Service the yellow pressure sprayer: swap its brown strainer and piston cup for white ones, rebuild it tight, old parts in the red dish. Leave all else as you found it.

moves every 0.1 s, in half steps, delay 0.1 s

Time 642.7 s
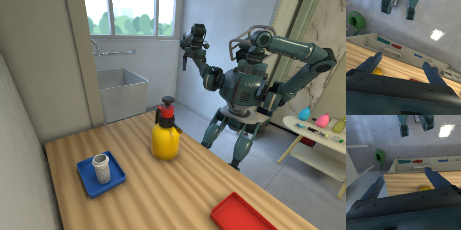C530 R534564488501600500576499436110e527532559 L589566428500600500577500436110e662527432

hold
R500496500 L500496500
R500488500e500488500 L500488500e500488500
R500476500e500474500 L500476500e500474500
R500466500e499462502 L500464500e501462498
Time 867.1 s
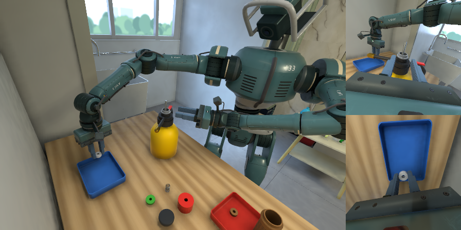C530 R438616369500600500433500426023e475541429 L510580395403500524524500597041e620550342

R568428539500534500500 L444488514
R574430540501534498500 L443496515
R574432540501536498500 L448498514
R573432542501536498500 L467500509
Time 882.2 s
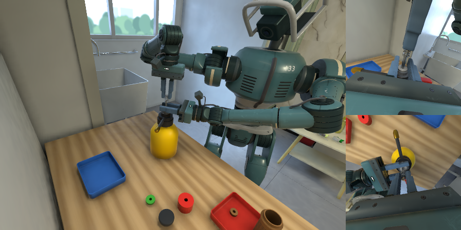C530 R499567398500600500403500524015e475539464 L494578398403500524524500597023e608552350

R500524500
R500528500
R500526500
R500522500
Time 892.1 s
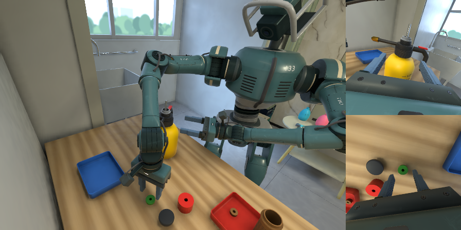C530 R491626335500600500410500544048e487539402 L518594393403500524524500597090e626560340

R501528498
R500514500
hold
hold
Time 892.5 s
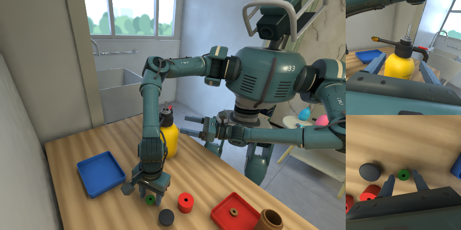C530 R491633334500600500410500544048e488543400 L518594393403500524524500597090e626560340

R500500500500500500460
R500498500500500500460
R500500500500500500460
R500500500500500500466
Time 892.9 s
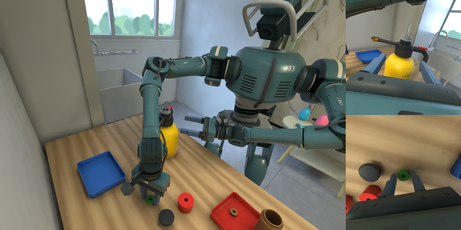C530 R491633334500600500410500544034e488543400 L518594393403500524524500597090e626560340

hold
hold
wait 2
R500454500500498500500 L459504511
R500410500500496500500 L419508520
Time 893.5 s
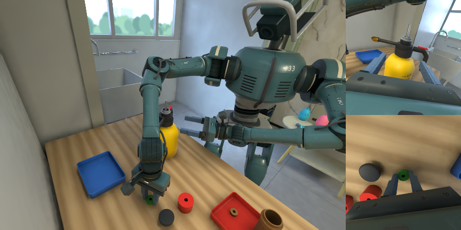C530 R491632334500600500410500544030e488543400 L517594393403500524524500597090e626560340

R499388502500494500500 L409506526e431518548
R499392509501494498500 L421504521e446524545
R502394524501494498500 L435502516e464534539
R506402542500494500500 L449500512500500500460e476538534
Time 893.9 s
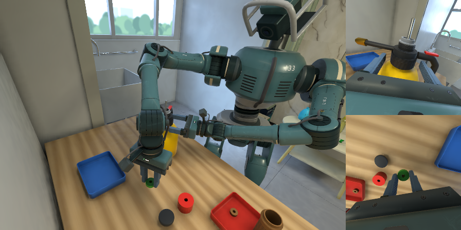C530 R491609335500600500408500540030e485532405 L499595397403500524524500597090e613565349

R507410560 L471500506500500500460
R509420572502496501500 L490500501500500500460
R511430580503494499500 L500500500500500500460
R510436587503494499500e481482586 L500500500500500500460
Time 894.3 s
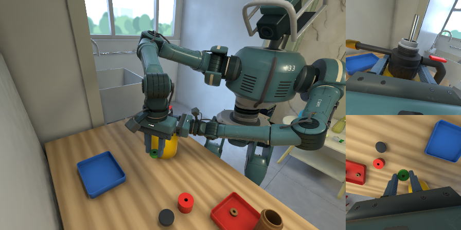C530 R493590349500600499407500536030e480523419 L494595399403500524524500597068e610570354

R510440591500494500500 L500500500500498500490
R513442593500494500500 L500500500500498500490
R513442593503496499500 L500500500500500500490
R512442592503496499500
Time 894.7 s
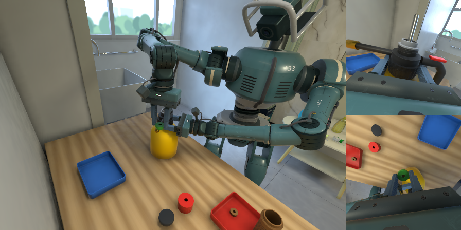C530 R496577368500600499405500532030e476522439 L494595399403500524524500597067e610570354

R512442592503494499500
R511444594503494499500
R512442595503496499500
R513450590502496501500
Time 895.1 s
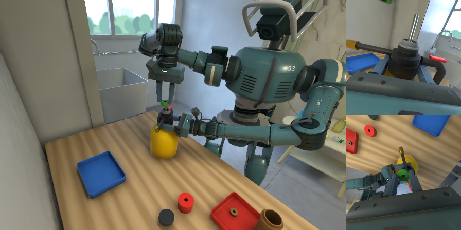C530 R498565388500600499404500528030e475529455 L494595399403500524524500597067e610570354

R510486575502494501500
R507524557
R503528532501498498500
hold
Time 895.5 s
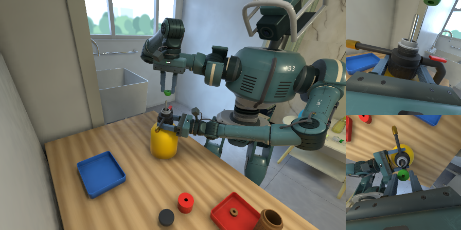C530 R500564403500600500403500525030e475539465 L494595399403500524524500597067e610570354

hold
hold
hold
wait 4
R499504490
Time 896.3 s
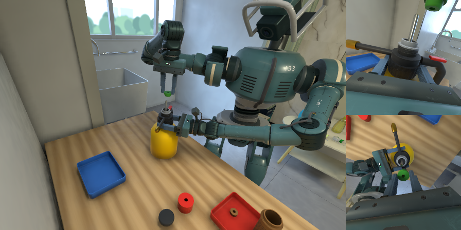C530 R500564403500600500403500525030e476540466 L494595399403500524524500597067e610570354

R495508481
R493508475
R494508478
R496508486
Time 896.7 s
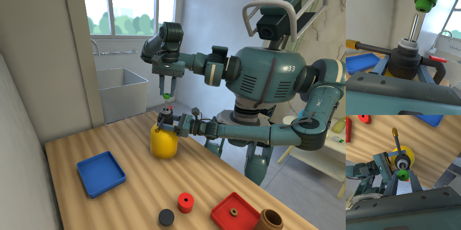C530 R499566399500600500403500525030e475539465 L494595399403500524524500597067e610570354

R500508496
R500512500
R500514500
R500510500
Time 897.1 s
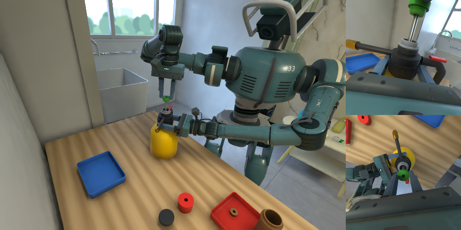C530 R499568398500600500403500525030e475538464 L494595399403500524524500597067e610570354

hold
hold
hold
R500512500
R500522500
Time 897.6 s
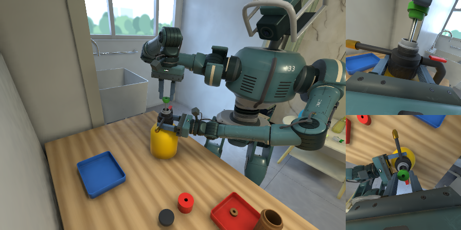C530 R499569398500600500403500525030e475539464 L494595399403500524524500597067e610570354

R502528501
R502526501
R500522500
R500516500
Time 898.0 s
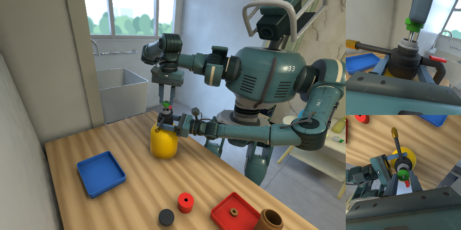C530 R500574398500600500403500525030e475541466 L494595399403500524524500597067e610570354

R500518500
R500518500
R500512500
hold
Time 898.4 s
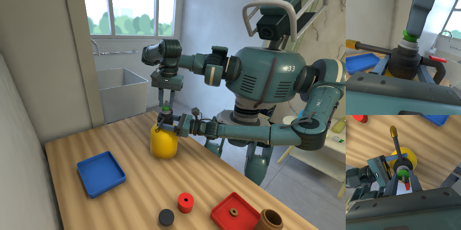C530 R499578398500600500403500525030e475542466 L494595399403500524524500597067e610570354

R500502500
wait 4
R500512500
R500524500
R500532500
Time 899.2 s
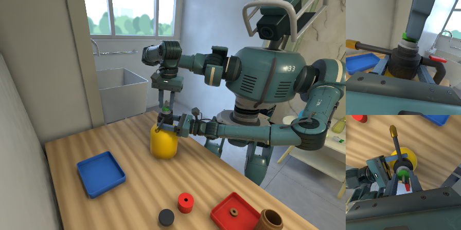C530 R500579398500600499403500525030e476543467 L494595399403500524524500597067e610570354

R500538500
R499540502503498499500
hold
hold
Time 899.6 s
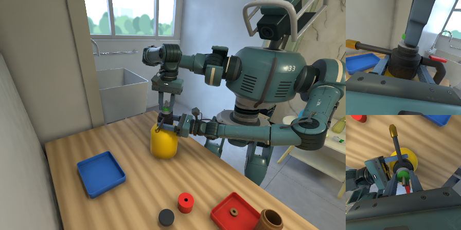C530 R500581398499600499403500524032e476543467 L494595399403500524524500597067e610570354

hold
R499504502
R499488502
R500484500
hold
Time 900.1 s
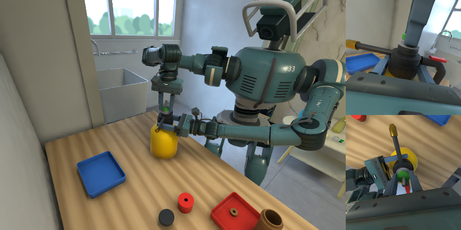C530 R499581398500600500403500524031e476543467 L494595399403500524524500597067e610570354

hold
hold
hold
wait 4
R500504500
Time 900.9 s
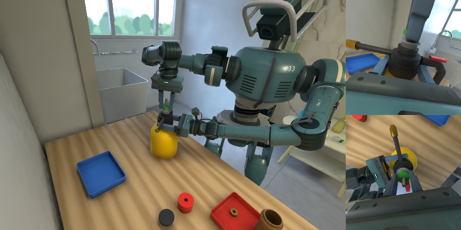C530 R499579398500600500403500524031e475543467 L494595399403500524524500597067e610570354

R500508500
R500510500
R500510500
hold
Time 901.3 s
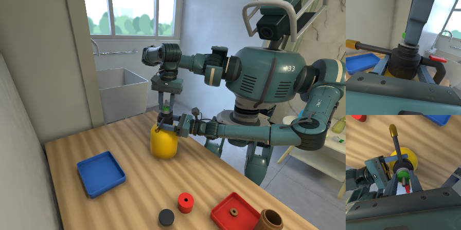C530 R499581398500600500403500524031e476543467 L494595399403500524524500597067e610570354

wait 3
R502502501
hold
hold
R500504500
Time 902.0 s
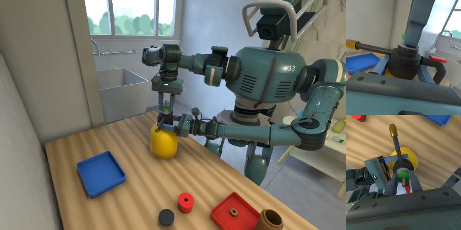C530 R500581398500600499403500524031e476543467 L494595399403500524524500597067e610570354

hold
hold
R500504500501500498513
hold
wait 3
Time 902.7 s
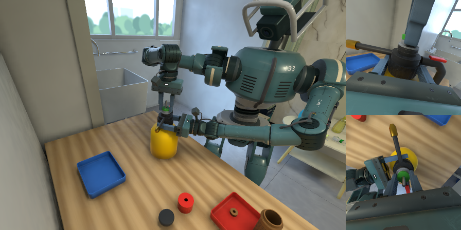C530 R500581398500600500403500524031e476543467 L494595399403500524524500597067e610570354

hold
hold
hold
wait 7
R500490500
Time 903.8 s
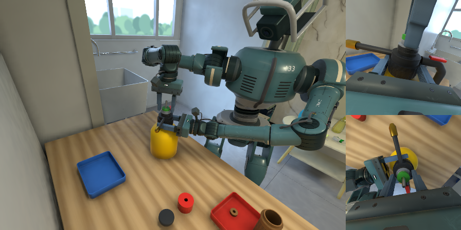C530 R500582398500600500403500524044e476543467 L494595399403500524524500597067e610570354

R500482500
hold
R500496500
hold
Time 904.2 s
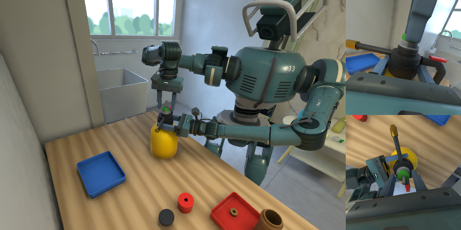C530 R500580398500600500403500524044e475543467 L494595399403500524524500597067e610570354

R500500500500500500460
R500500500500500500460
R500500500500500500460
R500500500500500500466
hold
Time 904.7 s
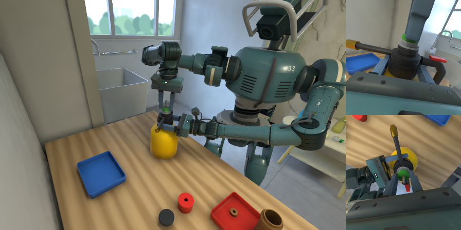C530 R500579398500600500403500524031e475543466 L494595399403500524524500597067e610570354

hold
R500496500
R500490500
R500488500
hold
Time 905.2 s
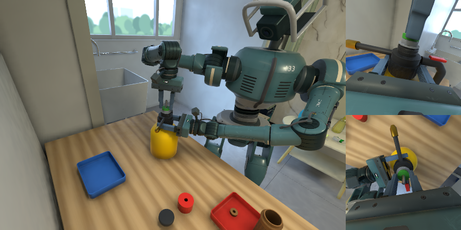C530 R500579398500600500403500524031e475542466 L494595399403500524524500597067e610570354

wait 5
R500498500
hold
R500500500
R500506500
R500510500
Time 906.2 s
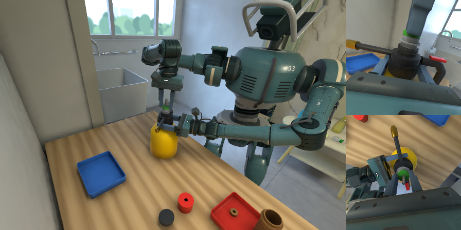C530 R500578398500600500403500524031e475542466 L494595399403500524524500597067e610570354

R500510500
R500508500500500500513
hold
hold
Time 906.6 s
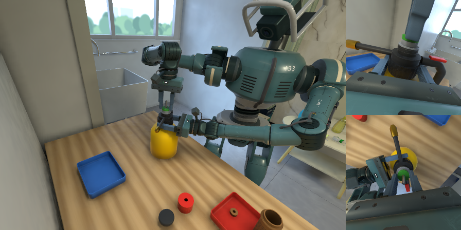C530 R500579398500600500403500524034e475543467 L494595399403500524524500597067e610570354

hold
hold
hold
R500454500
R501414494500500500506
